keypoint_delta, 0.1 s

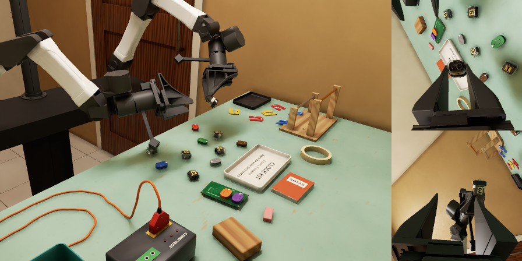R -4 376 904, 92 -13 38, -18 72 67, 60. L 61 376 1011, 10 69 -72, -19 72 67, 30. Camera 546, 3 45 89, 100 -6 0

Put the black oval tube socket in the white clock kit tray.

R490486468497490487508491488 L525518479527498504512514513
